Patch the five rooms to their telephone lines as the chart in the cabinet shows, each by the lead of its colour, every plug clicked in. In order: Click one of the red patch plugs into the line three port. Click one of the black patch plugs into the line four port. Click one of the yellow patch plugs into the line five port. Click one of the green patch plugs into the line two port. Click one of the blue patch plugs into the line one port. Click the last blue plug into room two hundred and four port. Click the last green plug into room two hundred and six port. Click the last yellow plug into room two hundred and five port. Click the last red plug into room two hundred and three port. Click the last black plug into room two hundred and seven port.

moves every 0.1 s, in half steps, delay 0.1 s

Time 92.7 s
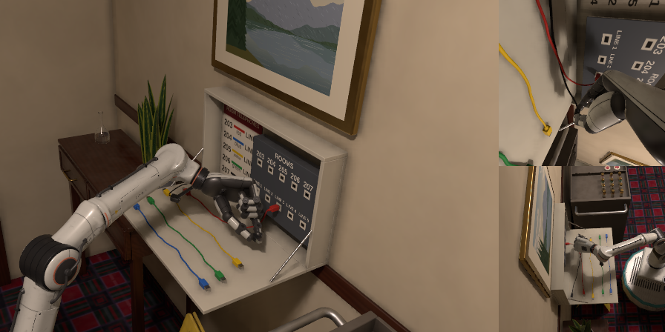C527 R515686527552553433579500561001t520547677i524578678m509563590r486559581l469559573e402673465

R494478494500468500500t503520493i503480492r500502499
R494482496502464500500t504524492i504477490
R496484496504462500500t504527491i505474489
R498486494504462500500t505530489i505472487
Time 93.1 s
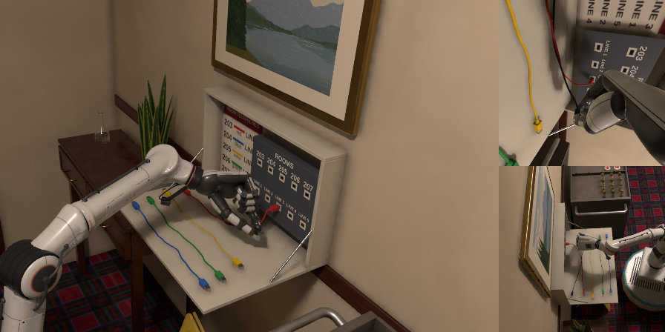C527 R515681527568552449559501581002t520547676i524577678m509564589r486561580l469560572e394668451

R498486494504462500500t505533488i505469486
R496484494504462500500
R498484494502462500500t506533488
R500486494502462500500
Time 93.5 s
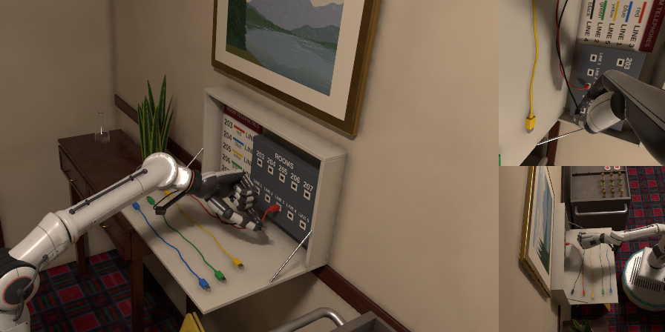C527 R515679528580552470535500594002t519547676i523577678m509564589r486561580l469560572e388667442

R502488494504464500500
R504492494504464500500
R506494494502464500500
R506496494502466500500
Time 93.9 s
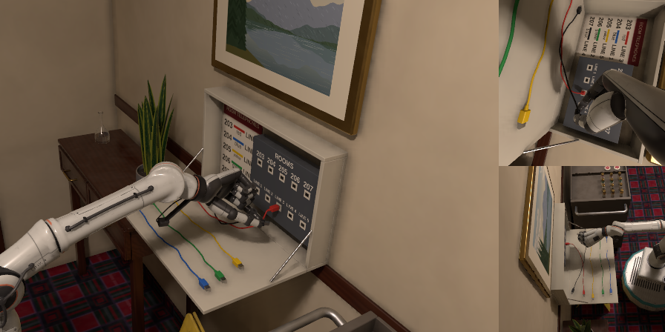C527 R516677529585552490512499599002t519548676i523577678m509564589r486561580l469560572e384667438

R508496497504466500500
R510496497502464502500
R510496497502464502500
R510498499502462500500
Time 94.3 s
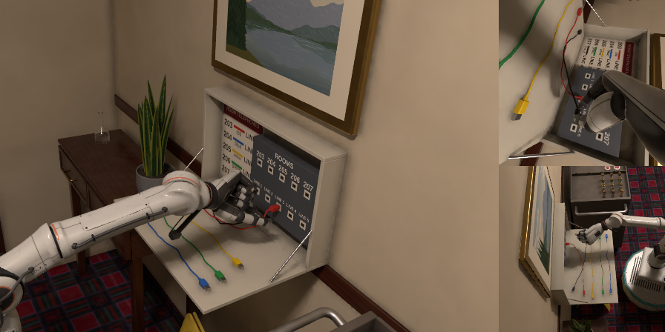C527 R518676530584552516482498598002t519548676i523577678m509564589r486561580l469560572e386667439

R512498499502462500500
R514498499502464500500
R516498501502464500500t508533487i506470486
R522504504502468502500
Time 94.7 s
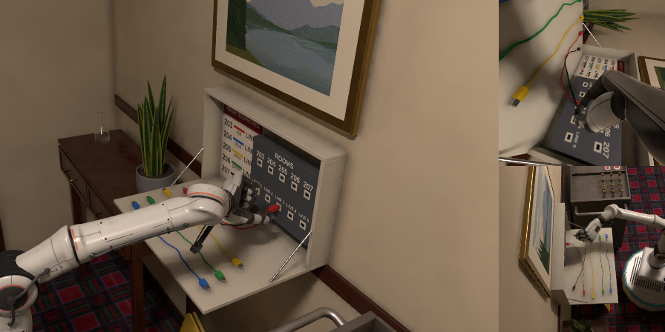C527 R520676531578551536459498591002t519548676i523577678m509564589r486561580l469560572e392667442

R534512507500474502500
R539516513500480502500
R541516515500486500500
R531510514500492500500
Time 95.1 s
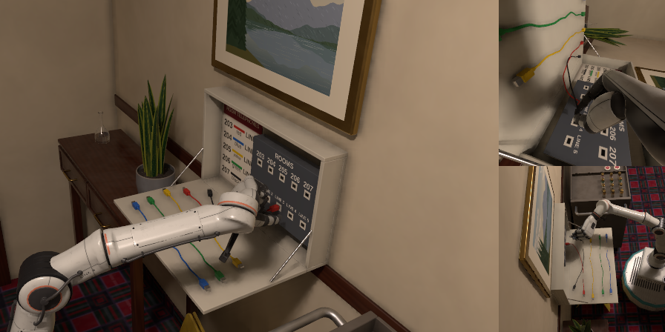C527 R527678534570552550443498582001t520548676i523577678m509564589r486561580l469560572e407670446

R521504510
R510498505t507528490i505474488r499501499
Rt506521493i504481492m500500499r499501498l500500499
R498496498502500498500t505515496i502486495
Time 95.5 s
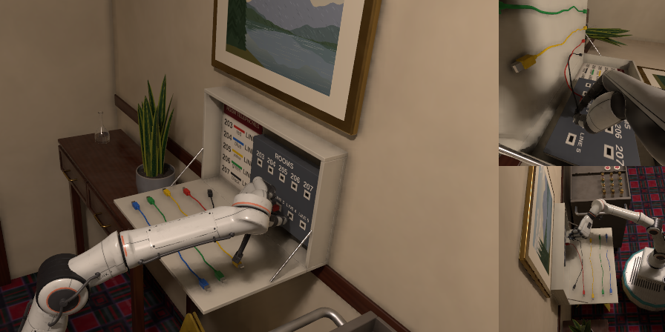C527 R531680536568552551441498581002t520548676i523577678m509564589r486561580l469560572e415672448

hold
hold
Rm500500501r500500501l501500501
hold
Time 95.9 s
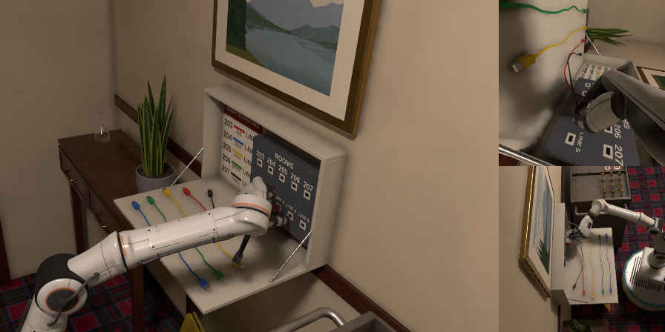C527 R531679536569551552441497581003t522547677i523578678m509564588r485561578l468560571e414672448

R500498500
R504498504
R504498504
R504496502
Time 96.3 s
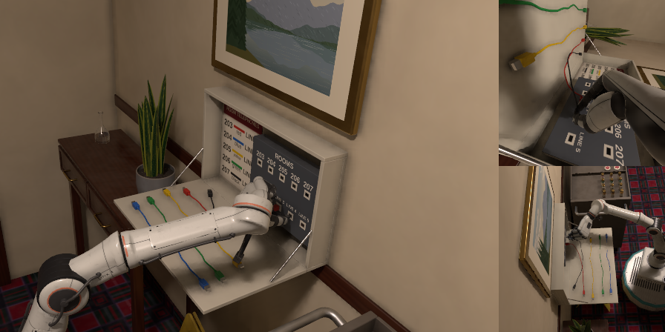C527 R532679537569551552441497581003t522547677i523578678m509564589r485561579l468560572e415673448

R506496502
R508498505
R508498505t502516496
R508498505t501517495i503483494
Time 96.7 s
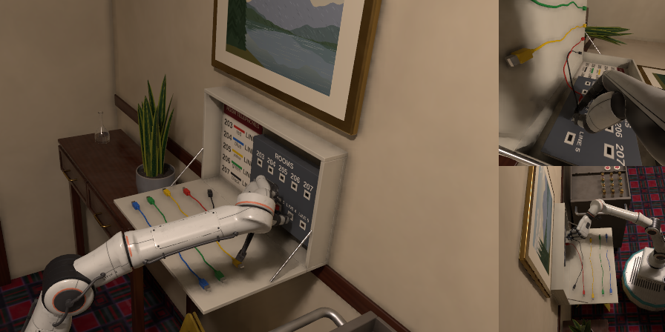C527 R533679538568551552441497581002t523548677i523578678m509564589r485561579l468560572e418674449

R508502503t500520494i504480492
R508502503t500523492i505476490
Rt500526491i505473488
Rt500529490i503470487
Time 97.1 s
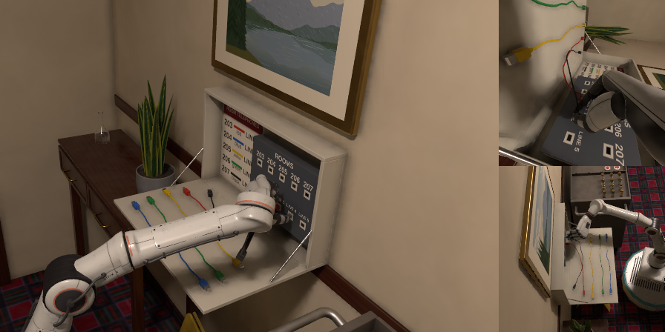C527 R533679538569551552441497581002t524549676i526578679m509564589r485561579l468560572e418674449

Rt500531488i504467484
hold
hold
Ri505467485
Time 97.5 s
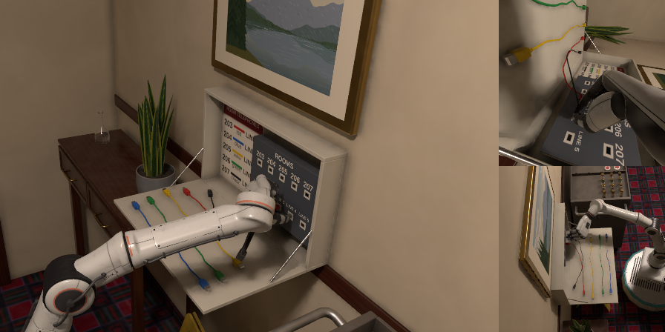C527 R533679538569551552441497581001t523549676i524579678m509564589r485561579l468560572e418674449

hold
R510502503
R512502505
hold
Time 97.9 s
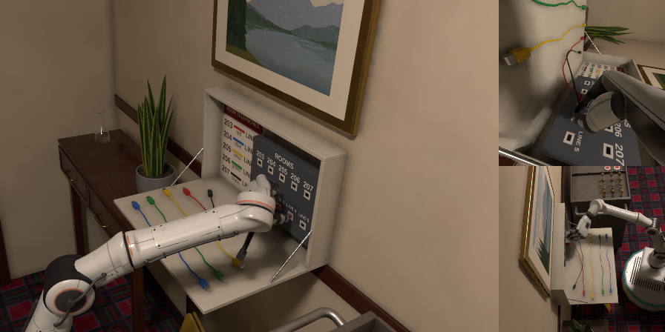C527 R533678538568552552441497581001t523549676i523579679m509564589r485561579l468560572e418674450

hold
R502504498t502531488i506467485
R493504491
R487502489
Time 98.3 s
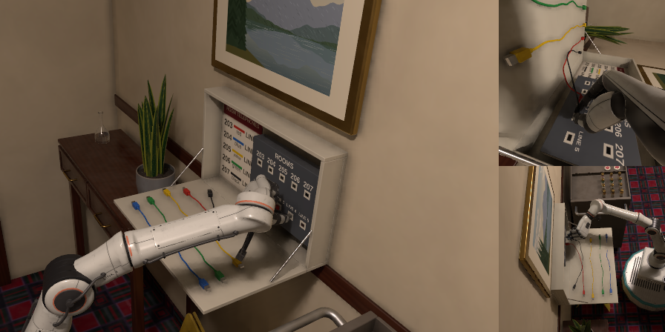C527 R533679538569551551441497581001t522549676i523579678m509564589r485561580l468560572e417673449

R485498489t503529490i505470487
Rt503521493i504477491m500500499r500501499l500500499
R494498496t502514496i502484495r500501498
R496498498t503515496r500501499
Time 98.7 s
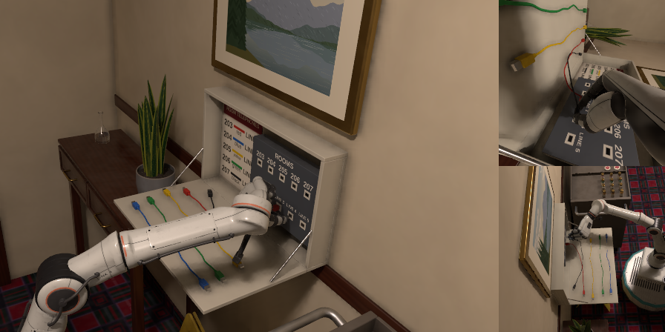C527 R531679536569551552441497581001t521549676i525578679m509564589r486562579l468560572e415672448

Rl501500500
Rt504516495i502485494l501500501
hold
hold
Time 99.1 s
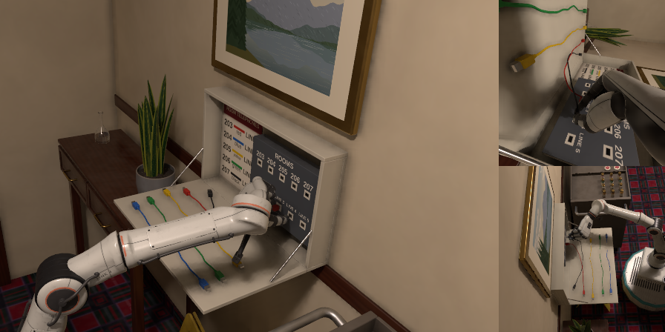C527 R531679536569551552441497581002t521547677i523578679m509564588r486562579l468560571e414672448

R500498500
R502496504
R504496504
R504496504
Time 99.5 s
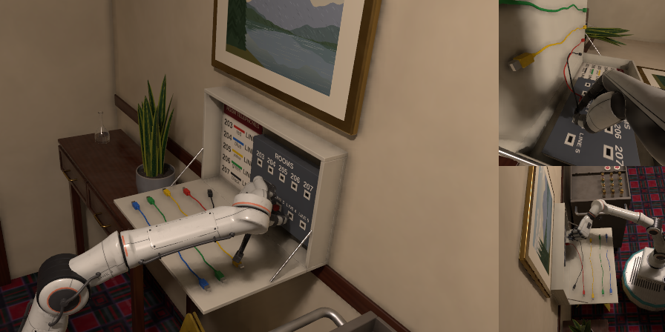C527 R531679537569551552441497581002t522548677i523578678m509564588r486562579l468560572e416673449

R504498504
R506500504
R508498503
R508496503
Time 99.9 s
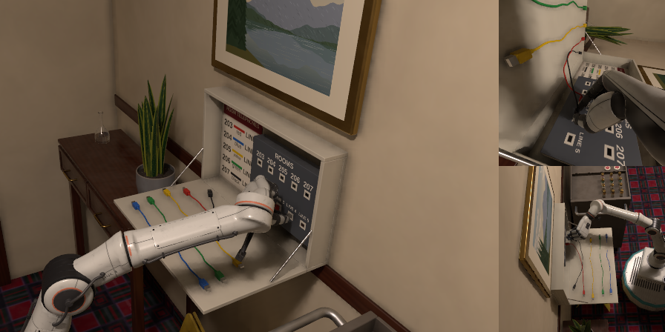C527 R533679538569551552441497581002t522548677i523578678m509564588r486562579l468560572e417673449

R504498502t503517495m500500501r500499500
Rt504520493i503482493
Rt503524492i503479492
Rt504527491i504476490
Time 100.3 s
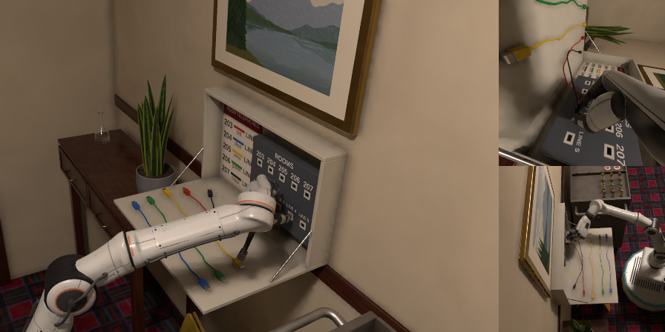C527 R534679539569551552441497581002t523548676i523578678m510564589r486561579l468560572e418674450

R502500500t504531489i505471488
R506500500t505533487i506469486
R512502503t504533487
R516502505
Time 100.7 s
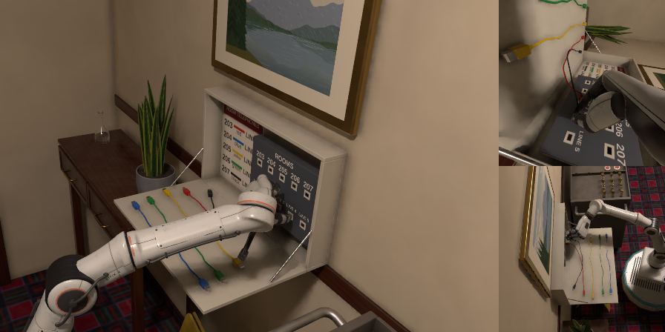C527 R534679539568551552441497581001t523549676i523578678m510564589r486561579l468560572e419674450

R517502507t504532488
R517504507
Rt501531488i506468485
hold
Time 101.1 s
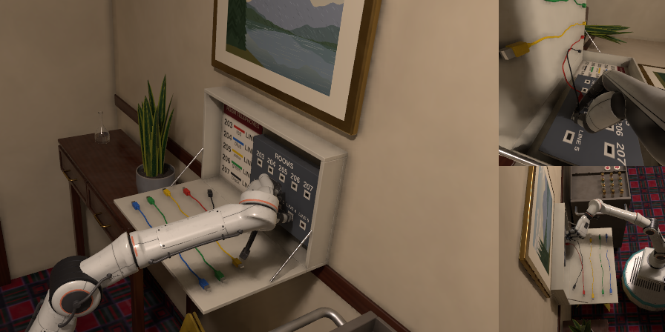C527 R535679539568552552441497581001t524549676i523578678m510564589r486561579l468560572e421675451

hold
R514506503
R514508501
hold
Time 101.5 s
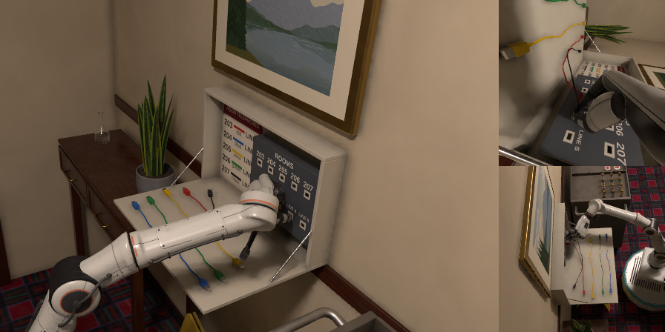C527 R535679539568552552441497581001t524549676i523578678m510564589r486561579l468560572e421675451

R514508505
R510504507
R508502507
R510502507
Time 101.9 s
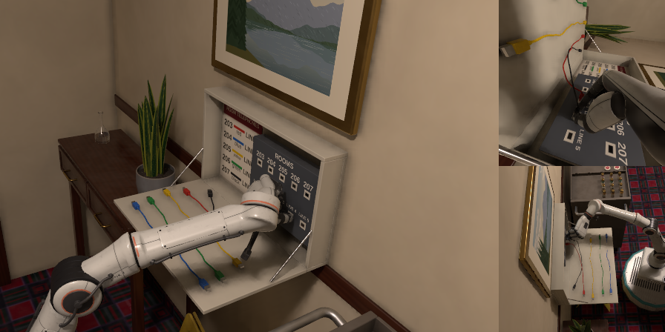C527 R536679540568551552441497581001t523549676i523578678m510564589r486561579l468560572e421675451

R510502503
hold
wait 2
R506502500
R502502498t501524492i504476490
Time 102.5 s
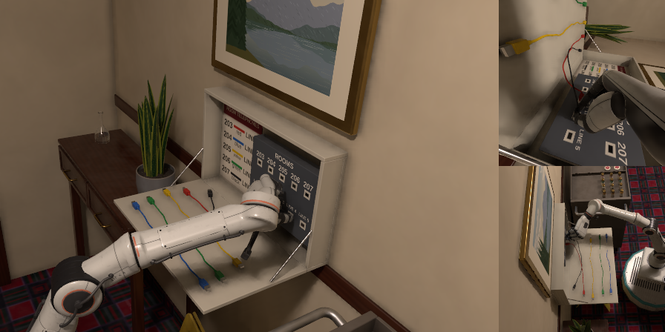C527 R536679540568552552441497581001t523549676i523578678m510564589r486561579l468560572e421675451

Rt500508498i501491497
Rt500499500i500501500
Ri500501500
Rt501499500i500502500
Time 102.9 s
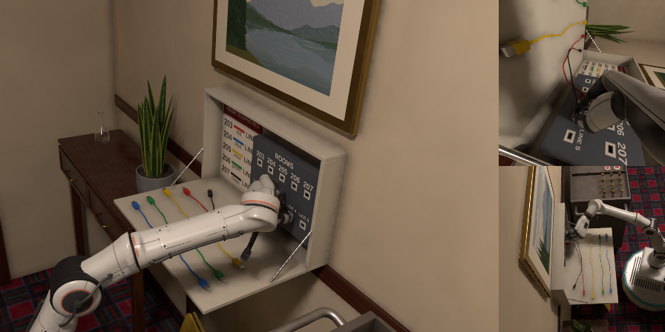C527 R536679539568551552441497581003t522547677i523579678m510564589r486561579l468560572e421675451

Rt501498500i500502500
Rt500495500i499507500m500499502r500499502l500499502
R498500498t499492500i498511499m500501505l502496504
Rt498492500i498509499m499499507r500497508l502496508
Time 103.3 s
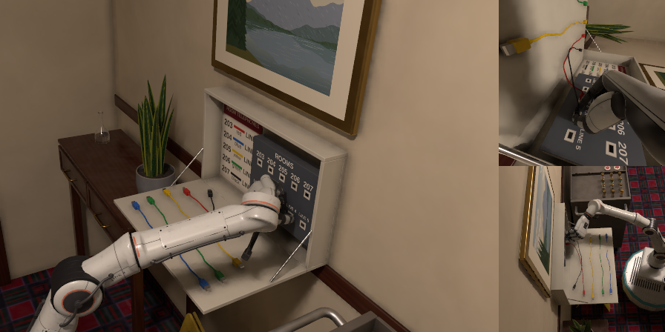C527 R536679540569551552441497581008t523545676i523584678m510564590r486561580l468559573e421675451

Rt498493500i499504500m499498511r500498505l501499505
R498496498t498496500r500496506l500499504
R491490491t498497500m500501505r500497505l500500502
R481484485t498493500i500504500m500500503l501500502
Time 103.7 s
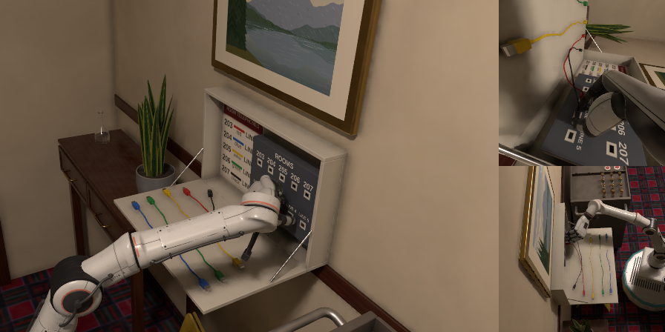C527 R536679539569551552441497581018t522537676i522591678m509562601r486557588l469556579e420675450

R466474475t500494500i500508500m500500503r500500503l501500502
R456466469t500498500r500501502l501500502
R453466464500506502500m500500502r500501502l500500503
R454474466500512502500r500501502
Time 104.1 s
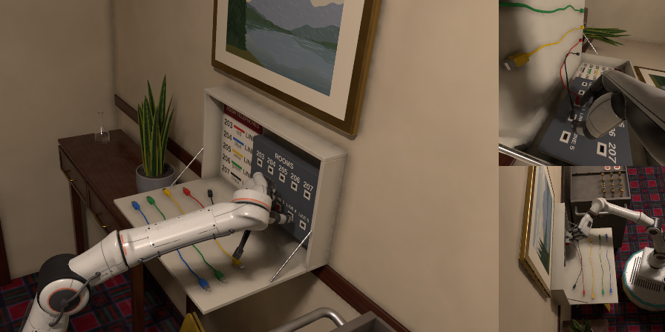C527 R530675535569551552441497581027t521532676i522597678m509562604r486556591l470556582e414672448

R462486477500522502500l500500502
R469498486498530502500
R475506490498534500500
R477510492498536500500
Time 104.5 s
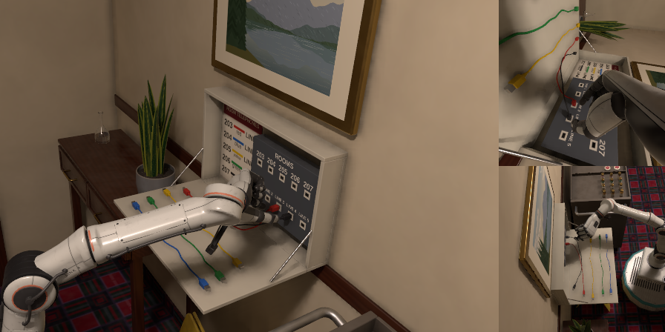C527 R521672529577552538457497590026t521533676i522599678m509562605r486557593l469556584e395667442

R478510494498536502500
R478510494500536500500
R478510494500538500500
R480510494498538500500
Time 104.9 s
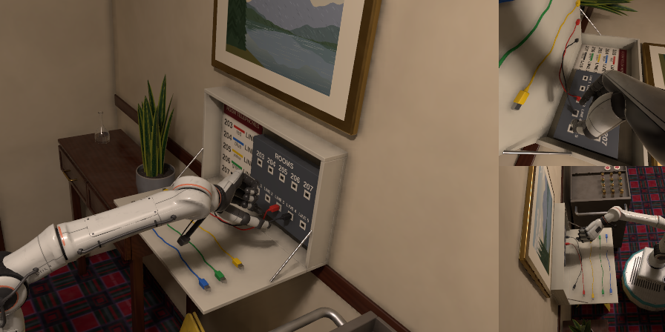C527 R518675527583553518481497598026t521533676i522599678m509562605r486557593l469556584e386667439

R482508495498534500500t500501500
R482508497500532500500
R484506497500532500500
R486506497498532500500
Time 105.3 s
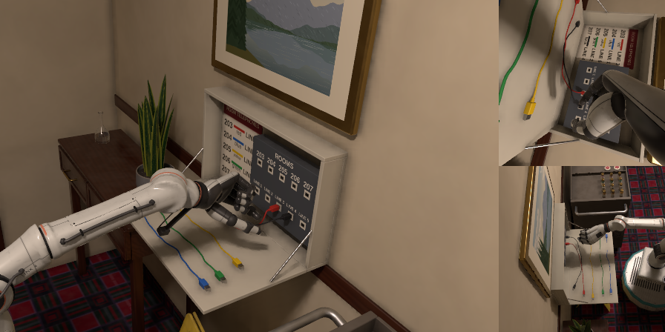C527 R514677524584553493510497599025t521534676i522599678m509562605r486557594l469556584e380667435

R486510497498532500500
R486510495498534500500
R486510495498538500500
R488508495498538500500
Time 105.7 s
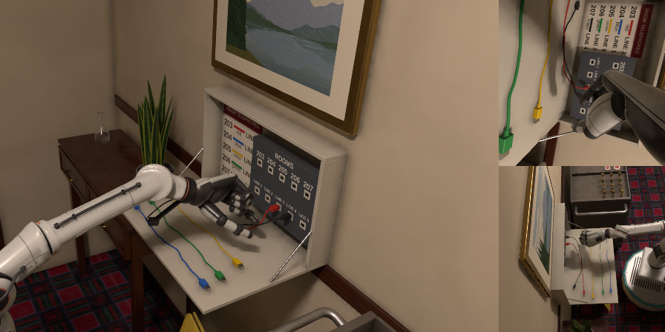C527 R511679523580554474531498595025t521534676i522599678m509562605r486557594l469556584e382667435

R488510495498538500500
R488510493498540500500
R488510495498538500500
R488510495498538500500
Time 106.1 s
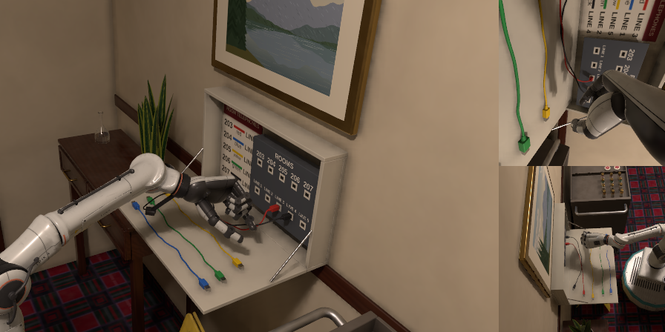C527 R508682520568554450560498580025t521534676i522599678m509562605r486557594l469556584e388667443

R488512493498538500500
R490514493498536500500
R492520493496532500500
R494532496496524502500
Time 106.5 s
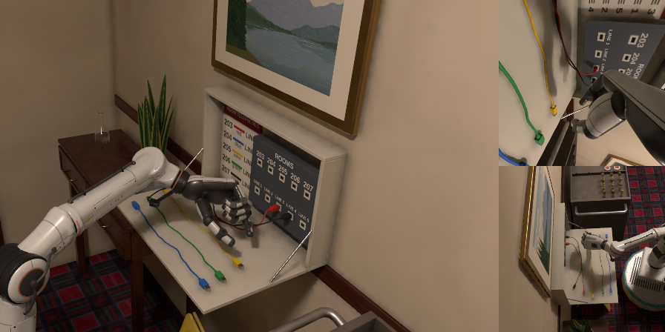C527 R505684518555554436577498564025t521534676i522599678m509562605r486557594l469556584e392668450

R496538496498516502500
R498538496
R498528498
hold
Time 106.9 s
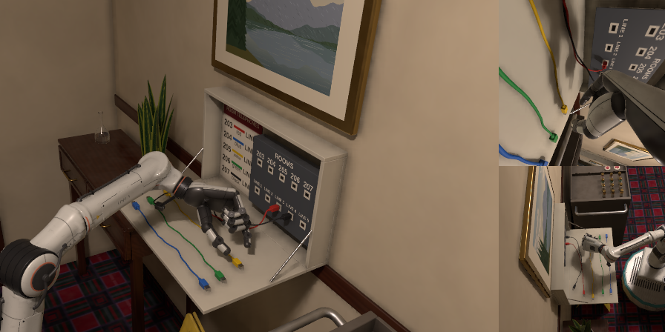C527 R504692517546554429584500554025t521534676i522599678m509562605r486557594l469556584e395669455

R498502498
hold
hold
R500506498t500503500i499495499
R500512496500498500500t500504500i499494499
